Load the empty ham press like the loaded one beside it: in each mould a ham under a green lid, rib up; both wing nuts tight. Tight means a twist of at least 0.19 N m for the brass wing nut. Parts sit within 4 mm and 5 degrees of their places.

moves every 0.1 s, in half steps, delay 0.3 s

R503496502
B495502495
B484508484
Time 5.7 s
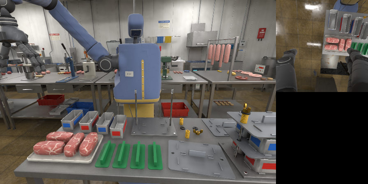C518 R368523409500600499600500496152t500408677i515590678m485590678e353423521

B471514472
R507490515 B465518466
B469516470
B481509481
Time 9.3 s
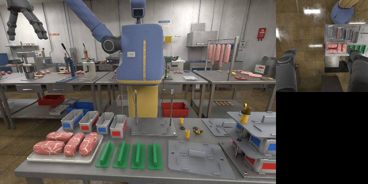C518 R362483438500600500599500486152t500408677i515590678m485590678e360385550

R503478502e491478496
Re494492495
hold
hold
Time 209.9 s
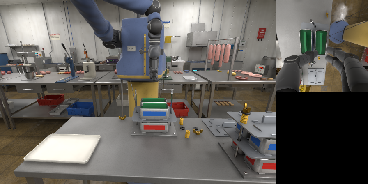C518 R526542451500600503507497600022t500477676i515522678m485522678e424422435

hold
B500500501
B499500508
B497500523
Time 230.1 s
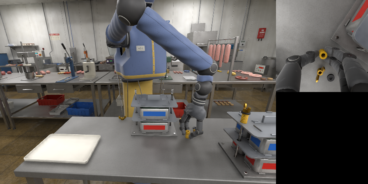C518 R570616411483599501457492590012t500481676i515517678m485514678e497466407

Ri500495499
Rm500497499
R502492501t500505499
R502472501502498501500
R503448500
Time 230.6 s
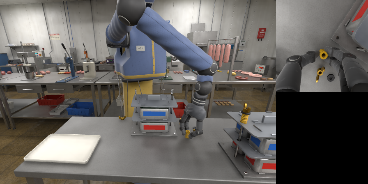C518 R570616411483599501457492590011t500482676i515516678m485514678e497466407

R505422496500498500500
R506404495t500505498i500495498m500497499e484438508
R508394493498500499500t500506498m500496499e482430511
R505394496t500506497i500494497m500495498e480432513
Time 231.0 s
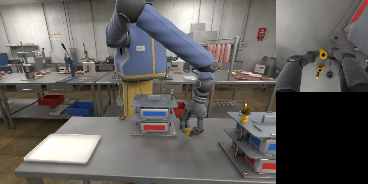C518 R570608411483598501456491589010t500482677i515516679m485514678e495459408

R498394509501500498500t500507497e475432514
R492396521501498498500
R486396532501498498500
R480400540
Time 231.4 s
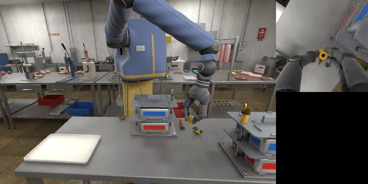C518 R571589409484599500455493589010t500482676i515516678m485514678e491448410

R477404548501500498500
R474410553e455444517
R466420562501500498500e459448519
R464432573e455454517
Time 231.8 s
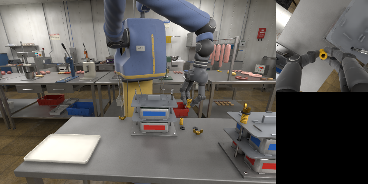C518 R567565416486599500454493589009t500483676i515516678m485514677e480430414

R464454575
R467476568502498501500
R478500551
R487514530502500501500
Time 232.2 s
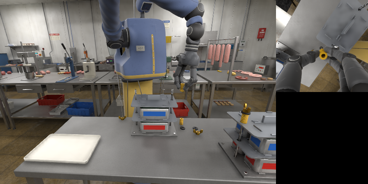C518 R559550429488599500454495589009t500483676i515516678m485514677e470419418

R497514515
hold
hold
hold
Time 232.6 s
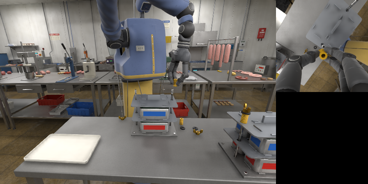C518 R555550438488599500453494588009t500483676i515516678m485514677e469420417

hold
R491502498501500498500
R484506495
R481508496501500496500
R486508499
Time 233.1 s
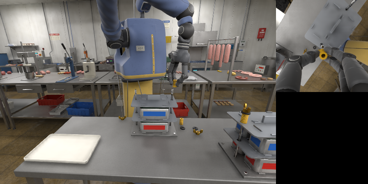C518 R555550438487599500453494588009t500483676i515516678m485514677e469420417

R492504501
hold
hold
hold
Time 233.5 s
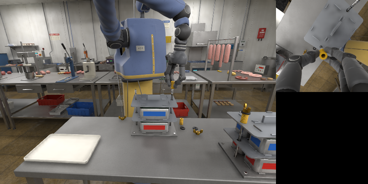C518 R551553437490599501453494588009t500483676i515516678m485514677e463422415

hold
R500500503
R500502503
R500504503
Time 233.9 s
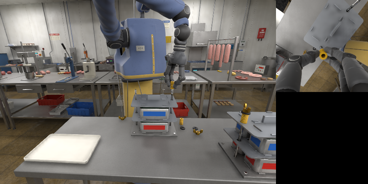C518 R551553437490599501453494588009t500483676i515516678m485514677e463422415

R502506501
R503508502
R502510504
R502508504
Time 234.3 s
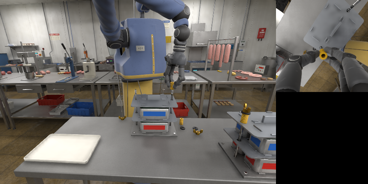C518 R551554437490599501453494588009t500483676i515516678m485514677e463423415

R500502503
hold
R500498503
hold
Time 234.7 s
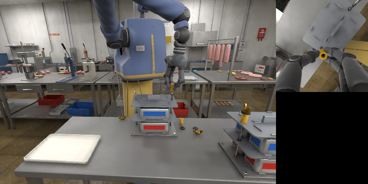C518 R551556437490599501453494588009t500483676i515516678m485513677e464425414

R502502504
R502518504498498499500
R503536502
R503546502
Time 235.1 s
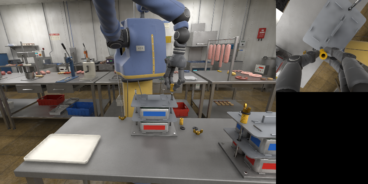C518 R551556437490599501453494588009t500483676i515516678m485513677e464425414

R503546502
R502540504
R502530504e510520493
R502514504
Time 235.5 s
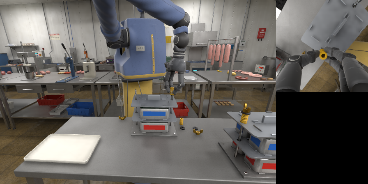C518 R551563437490600501452495588009t500483676i515516678m485514677e465430412

hold
hold
hold
Rt500505498i500496499m500497499
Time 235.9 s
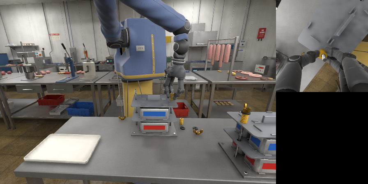C518 R551570437490600501452495588009t500483676i515516678m485514677e467434411

R502496501t500501500i500499500m500499500
R502492504t500499500i500501500m500501500
R502490504t500498500i500502500m500502500
R502482504t500497500i500503500m500504500
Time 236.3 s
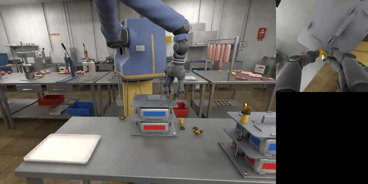C518 R551570437490600501452495588010t500482676i515516678m485514677e467434411

R500474503t500496500i500505500m500506500
R500470503t500492500i500509500m500511500
R502474501
R503484502
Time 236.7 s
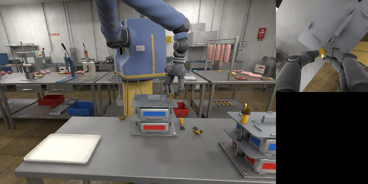C518 R551566437490600500452495588017t500479677i515519678m485518678e466432411

Rt500498500
hold
hold
R500472503499508502500
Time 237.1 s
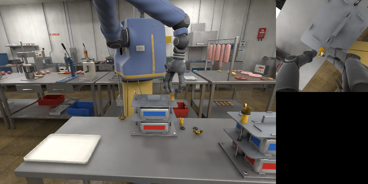C518 R551563437491600500452495588032t500472677i515526678m485526678e465430412

R503444502497516500500
R508426506496522499500e486458519
R517428510496528499500e495460521
R534450515497532500500e519476514
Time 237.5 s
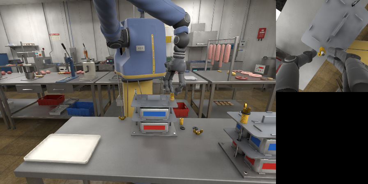C518 R551560437490600500456495590033t500472677i515527678m485527678e465429413

R551478522497532500500
R557510524496534502500e562504504
R557532524494536501500e573496512
R546546522494538501500e567508507
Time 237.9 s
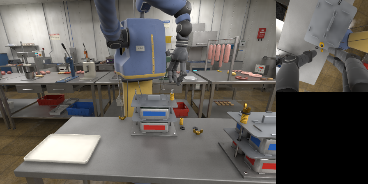C518 R556547439491600500475498597033t500472677i515527678m485527678e465420417

R531552518494538501500e552532494
R520560513494538501500e540550483
R512562507494538501500
R510564507494538501500
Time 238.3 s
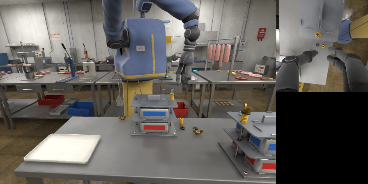C518 R567555443489599499502501600033t500472677i515527678m485527678e480420418

R508564506494536501500
R508566506495536504500
R508568506495538504500e531558485
R506572505495538504500e528560486
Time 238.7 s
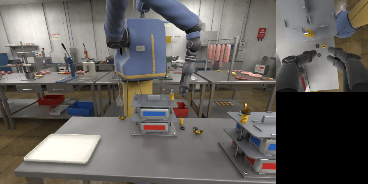C518 R569569444488599499530505595033t500472677i515527678m485527678e488431415

R505574504495538504500e523566485
R502580504496538502500e522574487
R502584504496536502500e520576487
R503576502496528502500e516566489
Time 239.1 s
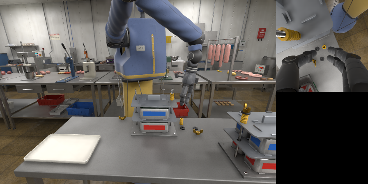C518 R570586445484599500558509581033t500472677i515527678m485527678e496447411

R502562504498518503500
R500534503499510502500
hold
hold
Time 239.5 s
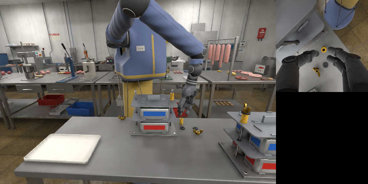C518 R571602445482598502574512567033t500472677i515527678m485527678e501461409

hold
R502522504498500499500
R501548506
R501556506
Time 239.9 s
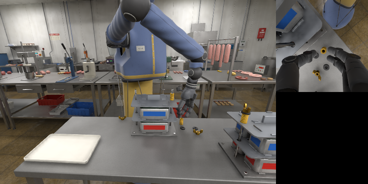C518 R570604445482598502575512565033t500472677i515527678m485527678e501462409

R500544503498500499500
R500524503
hold
hold
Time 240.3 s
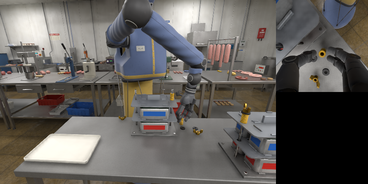C518 R570614445483599501575512565033t500472677i515527678m485527678e502470408

Rt500504500i500496500m500496500
Rt500505500i500495500
Rt500505500i500495500m500496500
Rt500505500i500495500m500496500
